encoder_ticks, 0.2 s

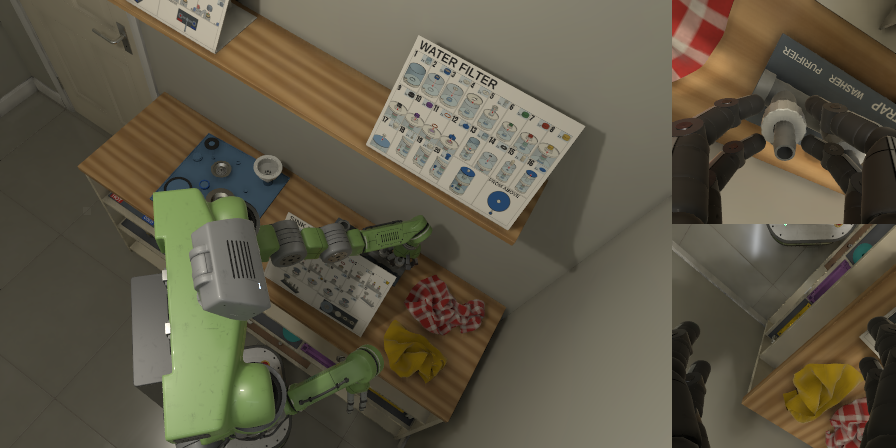R joints -12 -55 95 78 106 164 27, 362 -140 257, 0 0 -100, 0 100 0, 126, tips 18 -74 147, 18 74 147, -18 74 147, -18 -74 147. L joints 8 55 -7 36 149 101 124, 664 276 98, 0 0 -100, -96 29 0, 31, tips 18 24 147, 18 -23 147, -18 -23 147, -18 23 147. Torso joints 834. Base. Camera 91 -370 1775, 19 43 -88, 97 -20 12
1917,1427,3125,2936,3252,3912,2359,126,18,-74,147,18,74,147,-18,74,147,-18,-74,147,2135,2673,1973,2453,3738,3199,3461,31,18,24,147,18,-23,147,-18,-23,147,-18,23,147,834,0,0,2048

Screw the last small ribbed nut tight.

1917,1427,3125,2936,3252,3912,2359,126,18,-74,147,18,74,147,-18,74,147,-18,-74,147,2135,2670,1971,2465,3737,3201,3767,31,19,24,147,18,-23,147,-18,-23,147,-18,23,147,834,0,0,2048
